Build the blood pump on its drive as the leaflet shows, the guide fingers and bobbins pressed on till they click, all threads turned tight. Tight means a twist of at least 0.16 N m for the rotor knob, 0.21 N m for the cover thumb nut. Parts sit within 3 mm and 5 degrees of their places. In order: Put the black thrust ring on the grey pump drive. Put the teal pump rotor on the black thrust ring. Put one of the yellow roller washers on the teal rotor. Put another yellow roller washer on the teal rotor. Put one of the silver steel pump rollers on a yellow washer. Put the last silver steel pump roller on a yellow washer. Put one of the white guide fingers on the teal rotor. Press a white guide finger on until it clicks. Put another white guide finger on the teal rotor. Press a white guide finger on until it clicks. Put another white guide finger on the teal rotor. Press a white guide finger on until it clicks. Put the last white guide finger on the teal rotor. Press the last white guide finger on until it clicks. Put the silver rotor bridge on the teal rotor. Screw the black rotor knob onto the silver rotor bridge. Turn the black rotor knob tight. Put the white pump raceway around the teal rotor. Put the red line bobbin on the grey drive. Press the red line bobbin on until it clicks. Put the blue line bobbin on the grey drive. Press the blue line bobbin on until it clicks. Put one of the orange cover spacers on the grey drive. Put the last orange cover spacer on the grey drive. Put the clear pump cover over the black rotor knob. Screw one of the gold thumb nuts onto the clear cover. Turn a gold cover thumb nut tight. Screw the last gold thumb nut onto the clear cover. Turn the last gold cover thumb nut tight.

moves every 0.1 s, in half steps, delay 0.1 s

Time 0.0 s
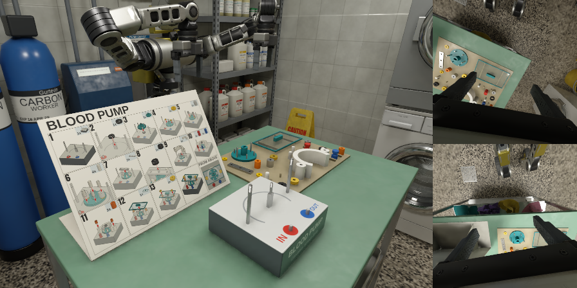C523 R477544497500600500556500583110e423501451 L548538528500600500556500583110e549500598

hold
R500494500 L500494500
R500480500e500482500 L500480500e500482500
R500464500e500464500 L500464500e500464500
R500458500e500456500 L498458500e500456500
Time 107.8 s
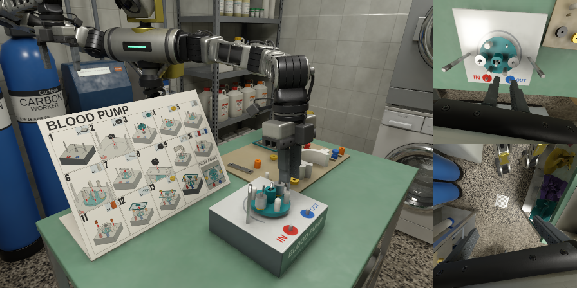C523 R375534480500600500595500470110e316491520 L539573375508599489581500559022e535522452

L467516579506500504500
L471530587506500504500
L477538587506500506500
L487542588506500506500
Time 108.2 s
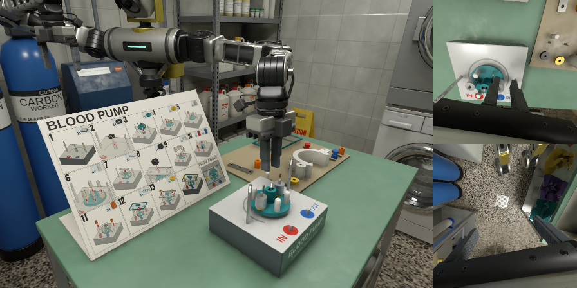C523 R375534481500600500595500470110e316491520 L533577392506600492581500558022e547522464

L497544590506500504500
L511542590506500504500
L521540585506500506500
L529538581
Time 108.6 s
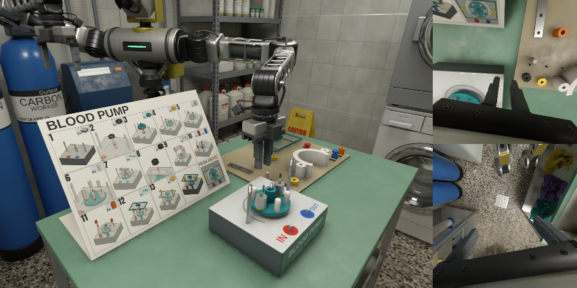C523 R375534481500600500595500470110e316491520 L533586412503600497581500559022e555519479

L535536575504500504500
L530538559504500504500
L521540539504500502500
L511530520
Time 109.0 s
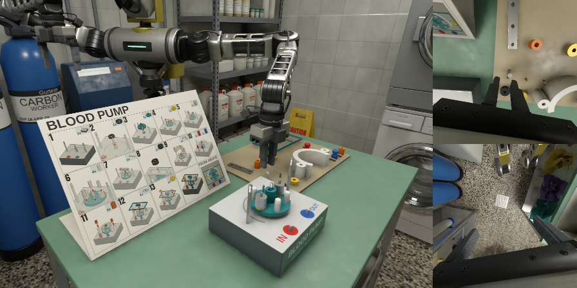C523 R375534481500600500595500470110e316491520 L539595427500600499581500559022e560514491

L504514506
L502506500
hold
L500502500
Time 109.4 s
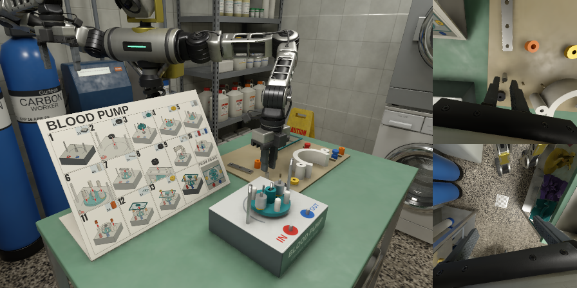C523 R375534481500600500595500470110e316491520 L541598428500600500581500559022e560514491

hold
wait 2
L498514500500500502500
L498528500
L500532500
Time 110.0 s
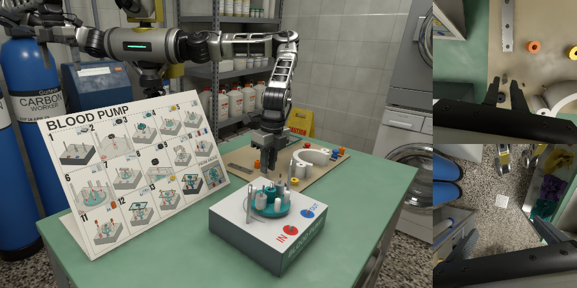C523 R375534481500600500595500470110e316491520 L540600428499600500581500559022e560514491

L500528500
L500518500
L500508500
hold
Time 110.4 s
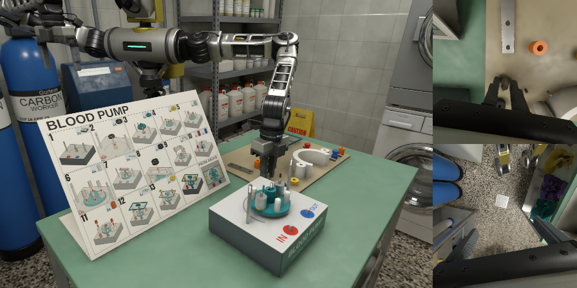C523 R375534481500600500595500470110e316491520 L540605428499600500581500559022e559515489

hold
L500500500500500500478
hold
hold
hold
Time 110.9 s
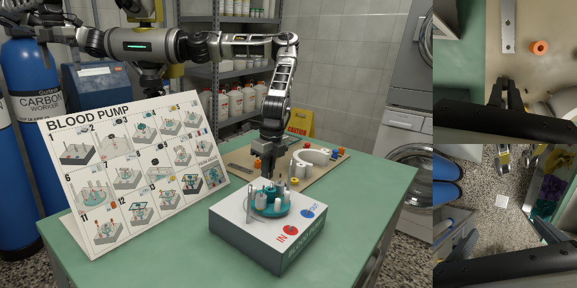C523 R375534481500600500595500470110e316491520 L540605428499600500581500559011e559515489

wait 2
L500488500
L500474498
L495462484
L491456468
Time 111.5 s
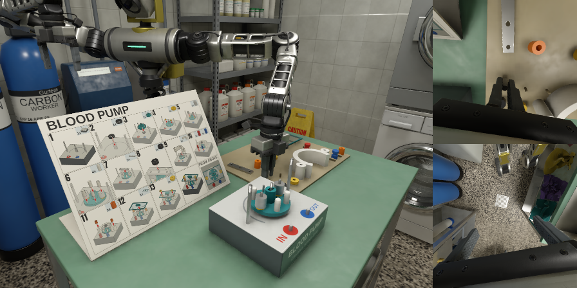C523 R375534481500600500595500470110e316491520 L540603428499600500581501559011e559515490

L488450450
L484446436
L482448427
L479454421
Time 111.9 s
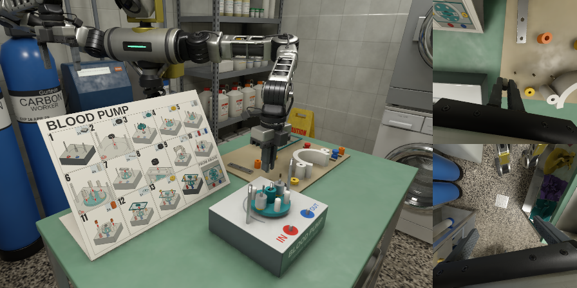C523 R375534481500600500595500470110e316491520 L538592418499600500581501559011e558517484

L479460417
L479464415e460514427
L479468417e454506430
L479470421
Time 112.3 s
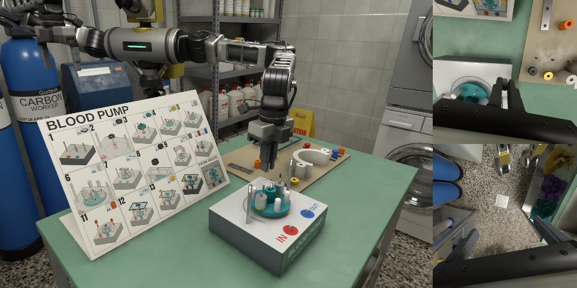C523 R375534481500600500595500470110e316491520 L533582400499600500581501559011e550522469

L484488436500502498500
L488502452
L493510474
L498510492
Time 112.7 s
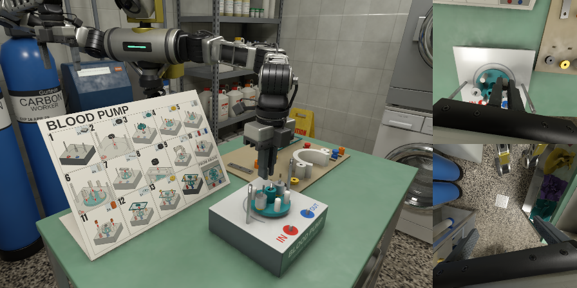C523 R375534481500600500595500470110e316491520 L529579385500600501582500558011e540523456

hold
hold
L500502500
hold
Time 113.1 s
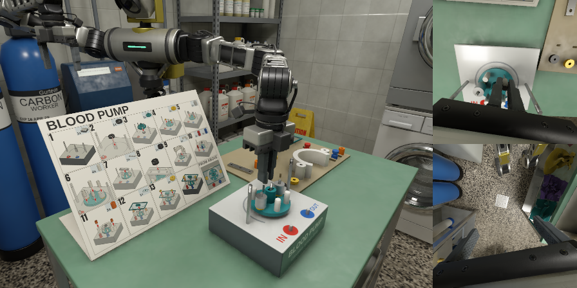C523 R375534481500600500595500470110e316491520 L529580384500600500582500558011e539524456

hold
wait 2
L498502500
L496506500
L496508500
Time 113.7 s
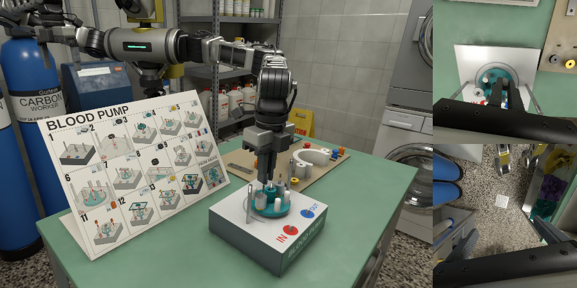C523 R375534481500600500595500470110e316491520 L529581384500600500582500558011e539524456

L500510500
L500510500
L500508500
L500508500
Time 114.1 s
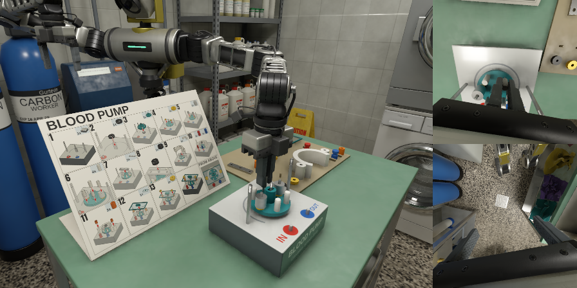C523 R375534481500600500595500470110e316491520 L529583384500600500582500558011e539525455

L500510500
L500510500
L500510500
L500508500
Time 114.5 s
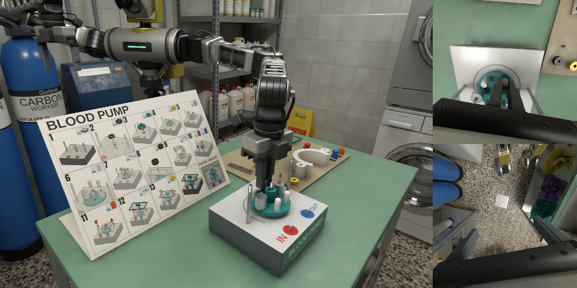C523 R375534481500600500595500470110e316491520 L529585384500600500582500558011e538525455

L500506500
hold
hold
hold
L500500500498500500510
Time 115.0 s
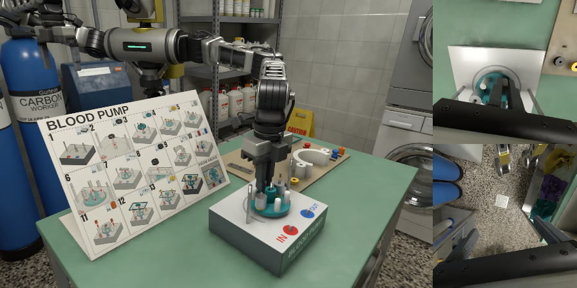C523 R375534481500600500595500470110e316491520 L529586384500600500582500558011e538526455

L500500500498500500507
hold
hold
L500494500
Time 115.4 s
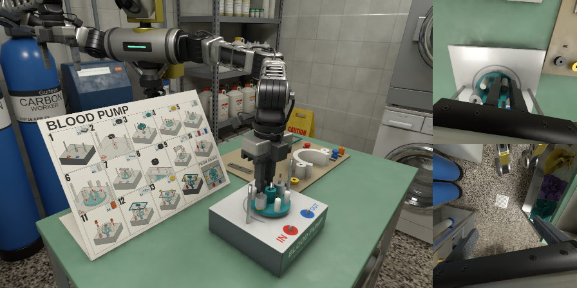C523 R375534481500600500595500470110e316491520 L529586384500600499582501558018e539526456

L500482500
L500472500
L500470500
L500478500
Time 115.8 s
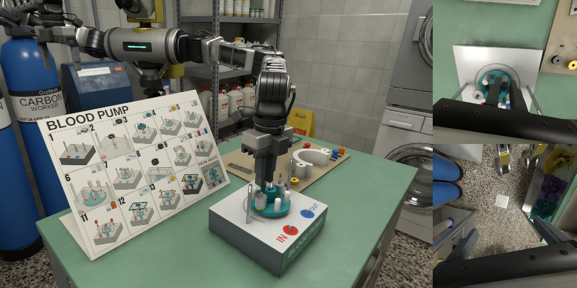C523 R375534481500600500595500470110e316491520 L529582384500600499582501558018e539525456

hold
hold
L500502500500500498482
hold
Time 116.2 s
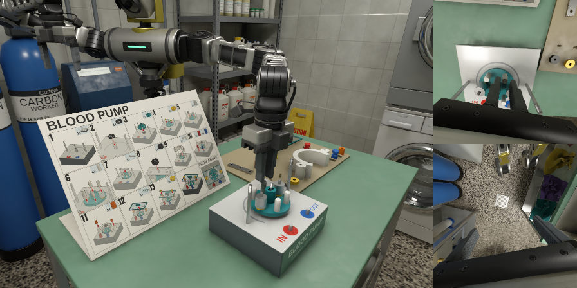C523 R375534481500600500595500470110e316491520 L529580384500600499582500558018e539524456

L500500500
hold
L500500500
L500508500
L500516500
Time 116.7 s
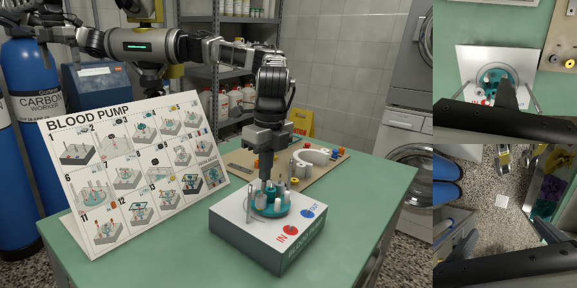C523 R375534481500600500595500470110e316491520 L529580384501600499582500558000e539524456

L500524500
L500530500
L500542500502500500500
L500554500
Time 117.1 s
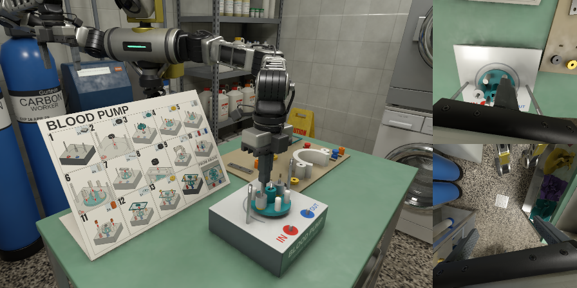C523 R375534481500600499595500470110e316491520 L529582384501600498581501558000e539525456

L500554500
hold
hold
hold
L500530500
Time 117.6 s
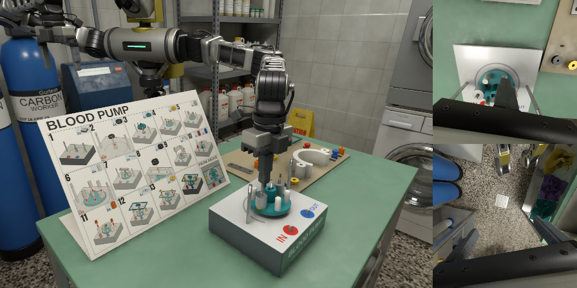C523 R375534482500600499595500470110e316491520 L529582384501600497581501558000e539525456

L500508500
L500488498
L498470498
L498462502e502478498
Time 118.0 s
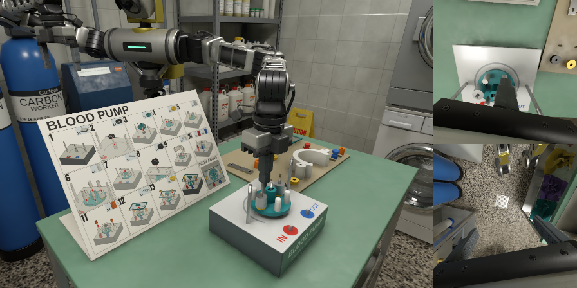C523 R375534480500600500595500470110e316491520 L529581384501600500582499558000e539525456

L500468506500498500530e506482506
L499484524500496500500
L496500548500494500500
L492512572500492502500
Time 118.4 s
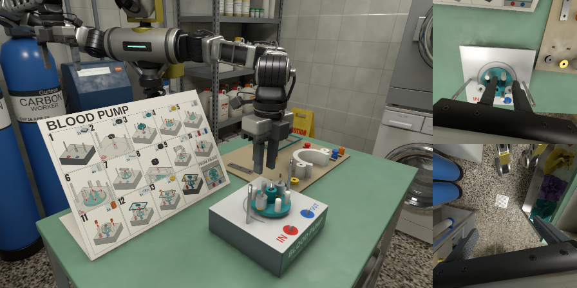C523 R375534481500600500595500470110e316491520 L528575386501600500581500559030e541522458

L491522588500490502500
L489526596500488500500
L489526598502488500500
L489528598502488502500
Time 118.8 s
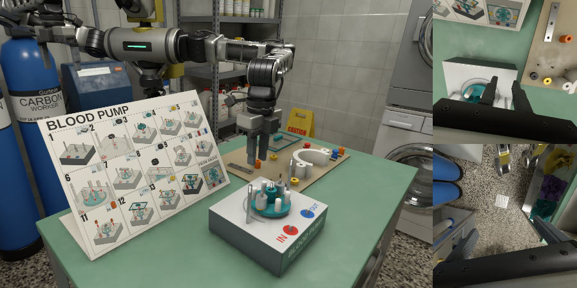C523 R375534481500600500595500470110e316491520 L526579405501600499576500565030e552521472

L489528596500488502500
L489528596500488502500
L489530594502488502500
L491540588502490500500e514480556
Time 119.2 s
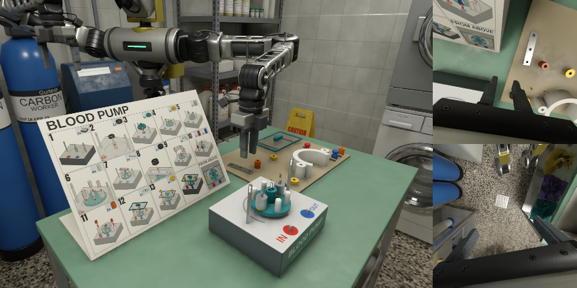C523 R375534481500600500595500470110e316491520 L524585426500600499570501572030e559515488

L491550578500490500500e507488542
L492554558500492500500
L497552540
L499536520502498500500
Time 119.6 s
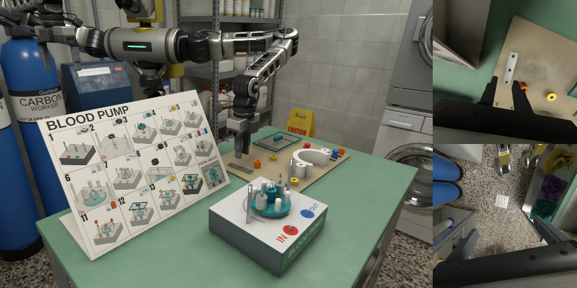C523 R375534481500600500595500470110e316491520 L522595444500600499564500577030e561512497

L500516506
L500506500
hold
hold
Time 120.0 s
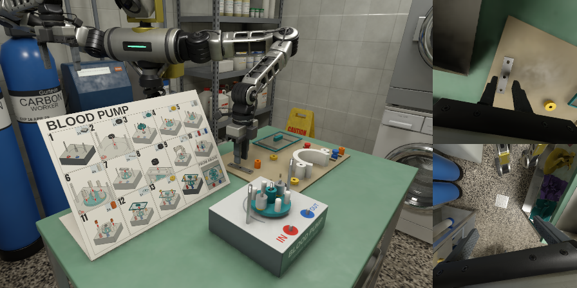C523 R375534481500600500595500470110e316491520 L522600446500600500563500577030e561512497

L500500498
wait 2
L500514500
L500530500500500502500
L500532500
